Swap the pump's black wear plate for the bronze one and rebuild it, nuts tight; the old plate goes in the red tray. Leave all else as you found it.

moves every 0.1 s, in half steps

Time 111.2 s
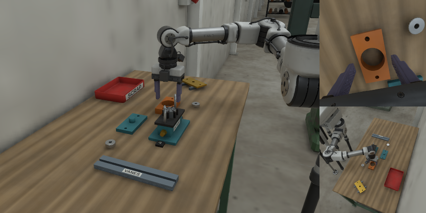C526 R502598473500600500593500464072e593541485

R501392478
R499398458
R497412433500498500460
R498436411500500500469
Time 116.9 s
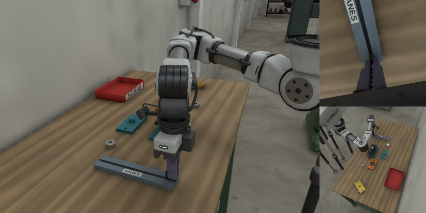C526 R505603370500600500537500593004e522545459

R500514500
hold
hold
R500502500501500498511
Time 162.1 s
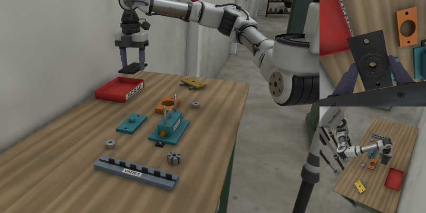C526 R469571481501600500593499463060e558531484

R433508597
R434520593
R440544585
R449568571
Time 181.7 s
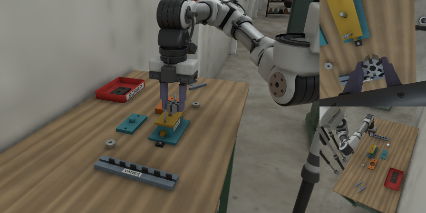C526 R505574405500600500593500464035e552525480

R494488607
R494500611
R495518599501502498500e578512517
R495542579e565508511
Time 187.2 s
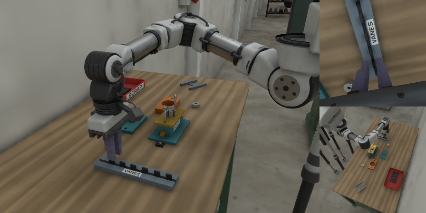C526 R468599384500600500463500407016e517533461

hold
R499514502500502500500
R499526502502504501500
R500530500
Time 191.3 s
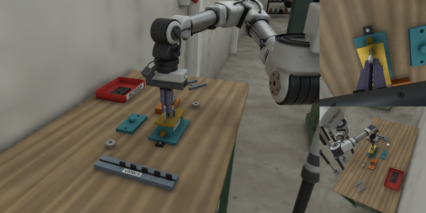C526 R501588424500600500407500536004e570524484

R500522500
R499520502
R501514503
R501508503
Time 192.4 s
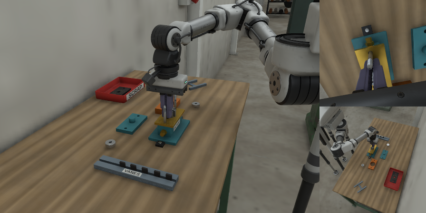C526 R501592425500600500407500536012e569526484

hold
hold
R500488500
R500468500
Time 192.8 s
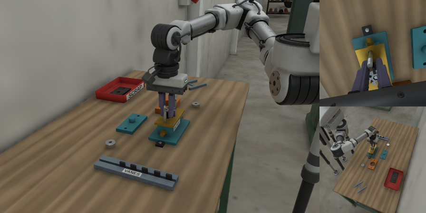C526 R501590425500600500407500536015e569526484

R501444498
R498422495
R490412483e489466484
R478414462500498500500
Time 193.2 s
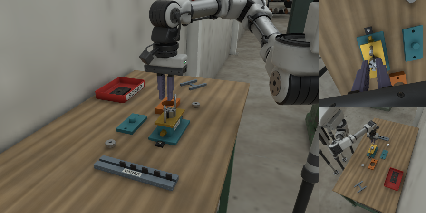C526 R500575423500600500407500536015e570520482

R470440449498478499500
R470472449500446500500
R469502451500422500500
R467520446500412500500e415540490
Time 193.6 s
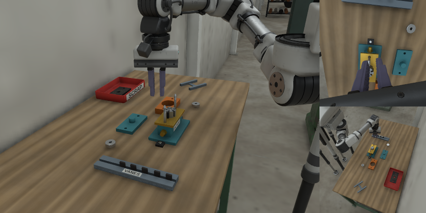C526 R494570412500600500400500498015e557518479

R461534435500412500500e404544484
R455546425500414500500e398546474
R452554422500416500500
R453556420500418500500
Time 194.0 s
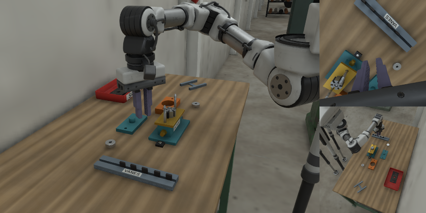C526 R485580397501600500419501441015e537527474

R455554423499418502500
R458550431499416502500
R466552443499430502500
R473558457499458502500
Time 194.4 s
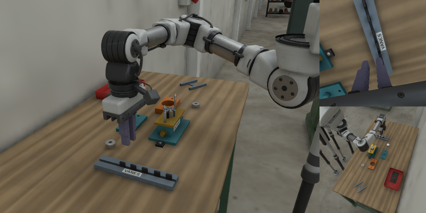C526 R477590384500600500459500409015e521535465

R484560473500482500500
R492550488500494500500
R498532495
R500514500
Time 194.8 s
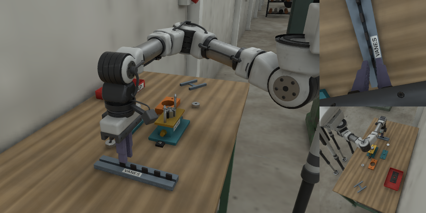C526 R476599381500600500464500407015e517540462

hold
hold
R500500500
R500502500
R500512500500504500500
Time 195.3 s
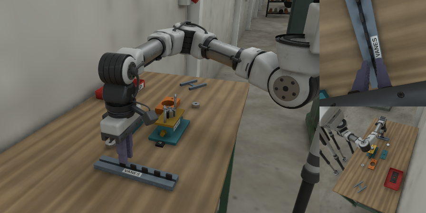C526 R476600381500600500463500407015e517540462

R500524500e498518504
R501530498498504499500
R501526498
R500514500
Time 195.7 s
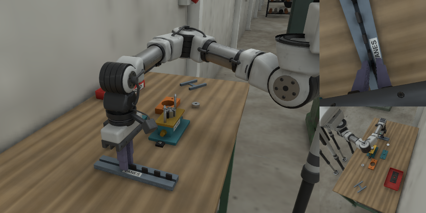C526 R476605381500600500461500408015e516544463

hold
hold
R500500500502500501485
hold
R500500500500500500500
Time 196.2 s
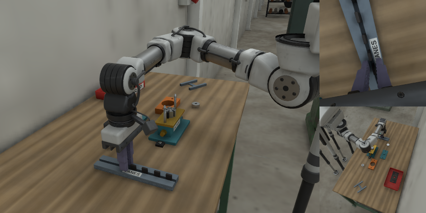C526 R476605381500600500461500408015e516544462

hold
hold
hold
R500498500
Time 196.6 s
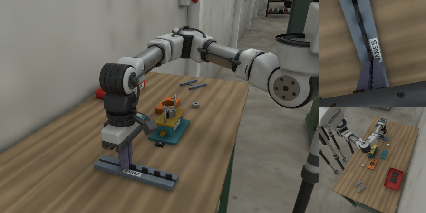C526 R476605381500600500461500408004e516544463

R500480500
R500458500
R501432503
R508416508
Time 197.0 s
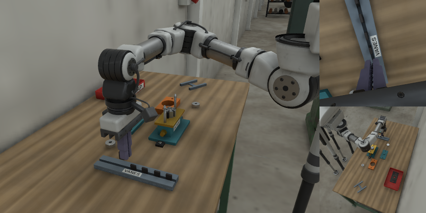C526 R476595382500600500461500408004e517540463

R517406521
R529408537500502500500
R543422556500514500500e558470541
R553444572501528498500
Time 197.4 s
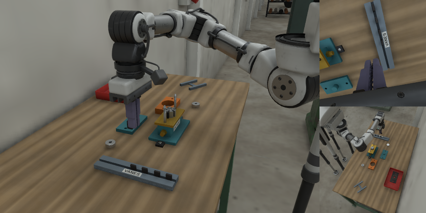C526 R482578390499600500455499411004e525532467

R562468582501534498500
R566486587501534498500
R567496589500532500500
R567500589501530498500e613516555
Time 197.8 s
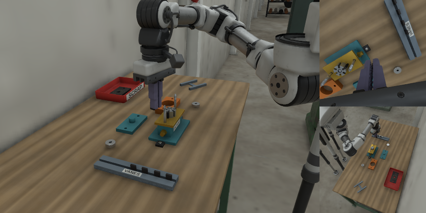C526 R496575408499600500436499423004e545530479

R566502588501530498500e615522547
R563506585501530498500e617518537
R552526569500524500500e611498521
R537544549500514500500e585494510
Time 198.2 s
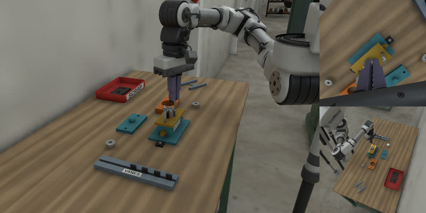C526 R507578423499600500423499436004e569533487

R517550525501506498500e543504506
R505540509
R500524500
R500508500
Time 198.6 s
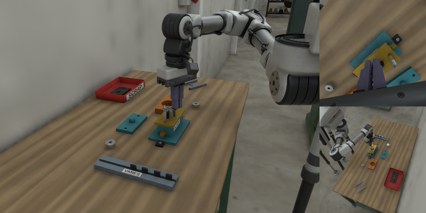C526 R509585425500600500422500438004e575535488

hold
hold
hold
R500506500
R497512501
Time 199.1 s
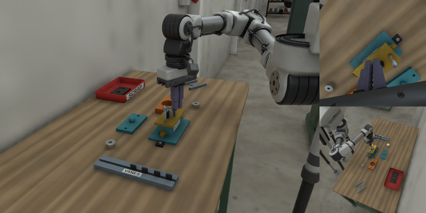C526 R509586425500600500422500438004e575535488

R497516501
R499516502
R500520500
R500522500
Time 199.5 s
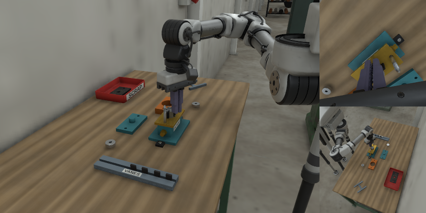C526 R509589426500600500422500437004e574536488

R497520501
R498514504
R499508502
hold
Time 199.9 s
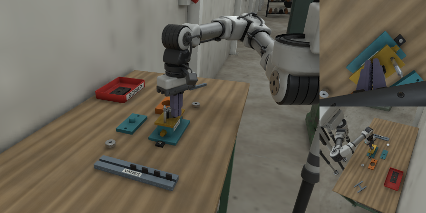C526 R508592426500600500422500437004e574538488

hold
hold
R499500502500500500511
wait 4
R500500500
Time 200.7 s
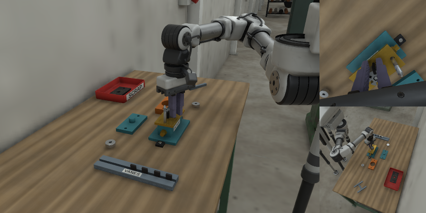C526 R508592426500600500422500438015e574538488

R501488498
R501470498
R496446494
R491426485
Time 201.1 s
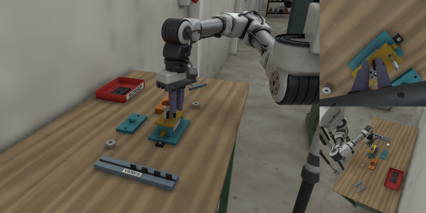C526 R508586426500600500422500438015e574535488

R481426463500492500500
R469444438500480500500e424466479
R456470417500472500500e398476474
R451492408500470500500e387482465
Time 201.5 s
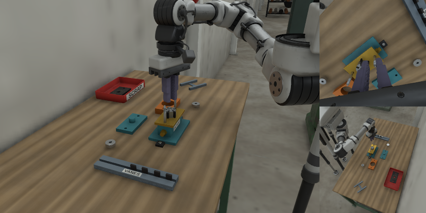C526 R502575415500600500429500429015e561527483

R450506405500470500500
R450510405500470500500
R449514407499466502500
R450522410499462502500
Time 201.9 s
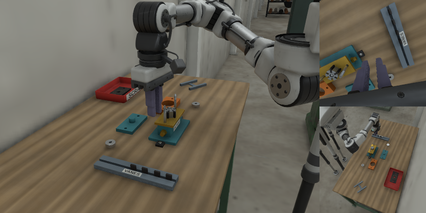C526 R492576396500600501447501415015e538525473

R456538417499466502500
R461560426499478502500e421530452
R470574445498490499500
R481582465498496499500
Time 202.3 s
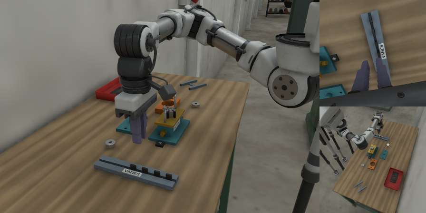C526 R484587380500600500462500407015e521529463

R489574484
R496556494
R498534499
R502514501
